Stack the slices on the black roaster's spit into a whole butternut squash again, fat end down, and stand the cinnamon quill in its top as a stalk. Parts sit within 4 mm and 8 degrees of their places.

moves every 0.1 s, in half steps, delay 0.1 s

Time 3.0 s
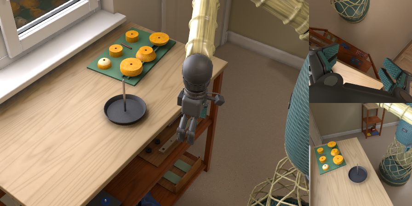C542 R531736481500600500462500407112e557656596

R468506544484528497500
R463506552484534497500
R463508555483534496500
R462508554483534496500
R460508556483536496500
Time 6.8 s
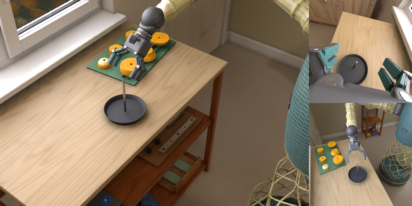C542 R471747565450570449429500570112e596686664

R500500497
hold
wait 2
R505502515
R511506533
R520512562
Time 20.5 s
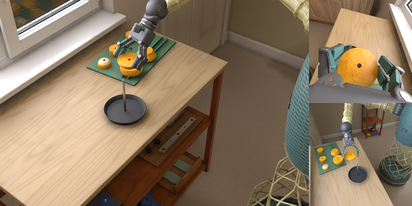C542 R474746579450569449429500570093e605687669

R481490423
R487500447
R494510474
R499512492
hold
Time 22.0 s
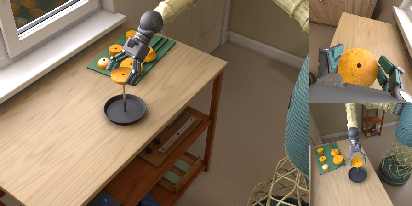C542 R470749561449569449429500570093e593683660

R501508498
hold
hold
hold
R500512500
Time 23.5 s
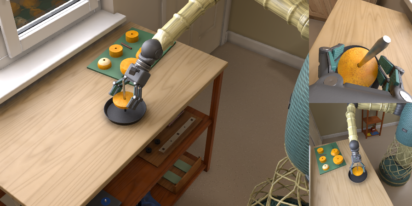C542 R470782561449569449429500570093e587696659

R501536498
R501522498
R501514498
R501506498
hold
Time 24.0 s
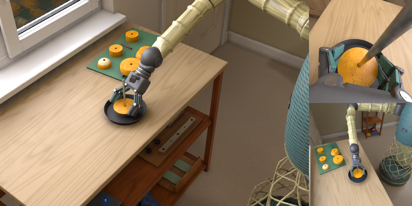C542 R470789561449569449429500570093e586701658

hold
R500500500500500500500
hold
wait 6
R500500500500500500519
hold
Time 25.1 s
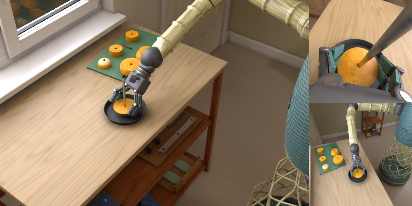C542 R470789561449569449429499570093e585701658

hold
hold
R501496498
R501482498
R500464506
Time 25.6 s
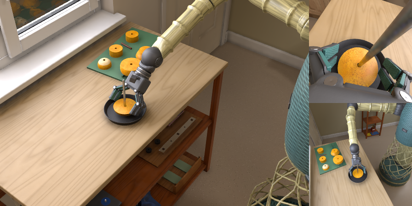C542 R470789562449569449429500570112e586701658

R503440524
R505430549
R509446582498500499500
R509470603
R510490614
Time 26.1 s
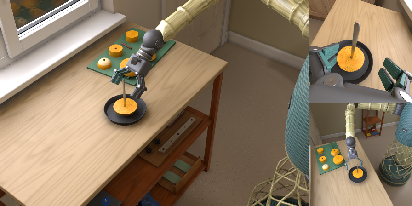C542 R471775575449569449429500570112e595698665

R510496614
R510498614
R510498614
R509498613
R510498608
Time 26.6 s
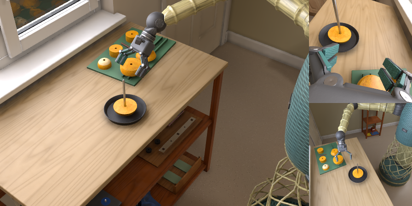C542 R474773606449569448429500570112e612708676

R509498594
R506498576
R504500551
R502500528
R500498513
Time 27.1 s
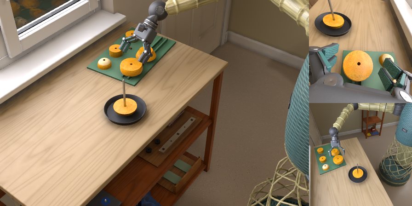C542 R476773626449569448429500570112e621713680

R500498503
hold
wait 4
R498508496
R495518493
R491532489501500498500
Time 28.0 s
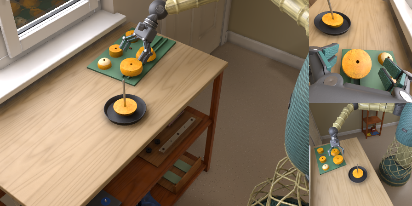C542 R476774627449569448429500570112e621713680

R489542485
R490546484
R492540488
R494526492
R495516493
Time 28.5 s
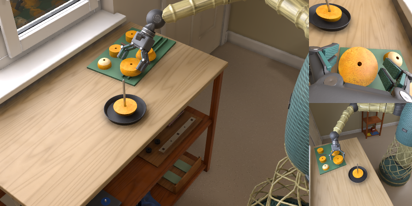C542 R473784624450570449429500570112e617717678

R497508495
hold
hold
hold
R501498498500500500482
hold
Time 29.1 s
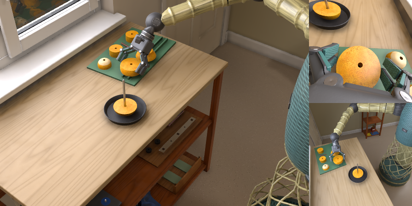C542 R473786623450570449429500570112e616719678

hold
hold
R498490499
R498476499
R499448492
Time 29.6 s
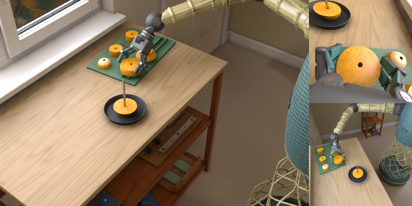C542 R473786623450570449429500570099e616718678

R502416483
R499400467
R496400446
R494416424
R494432408
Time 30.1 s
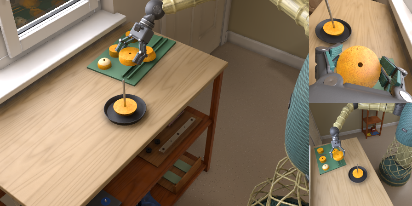C542 R472766617450569449429500570099e616708678

R497444400
R496450394
R495454393e461446472
R493458391
R495456393
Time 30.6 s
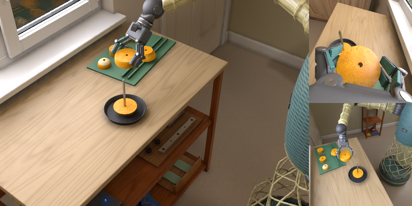C542 R471751590450570449429500570099e607694672

R497458392
R495470404
R497496421
R497514448
R500522479
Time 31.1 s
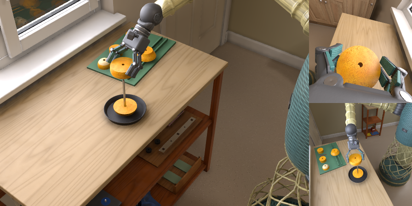C542 R470744564450570449429500570099e595683662

R503518497499500502500
hold
hold
hold
R501500498
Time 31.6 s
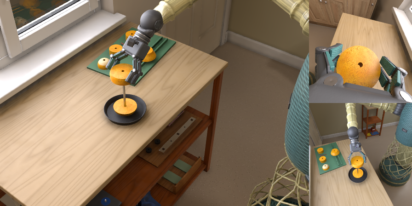C542 R470747561449569449429500570099e593683661

R502506501
R502510501
R503510500
R503508500
R501510498
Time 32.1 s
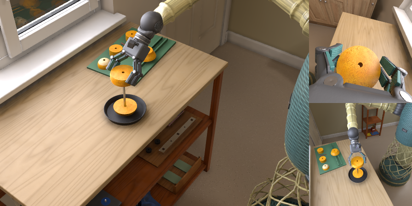C542 R470749561449569449429500570099e593684661

R500510500
R500510500
R500506500
hold
hold
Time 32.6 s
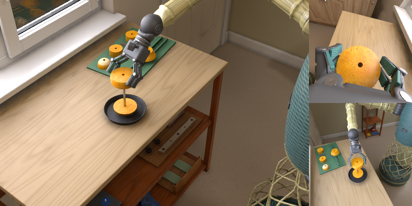C542 R470752561449569449429500570099e593685661

hold
R501512498
R501530498
R503552500
R503566500
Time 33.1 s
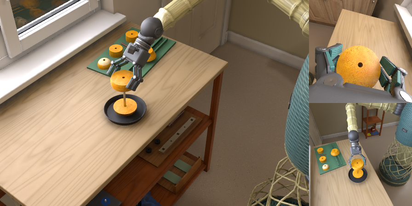C542 R470757561449569449429500570099e592687661

R503574500
R503572500
R503572500
R503568500
R503552500
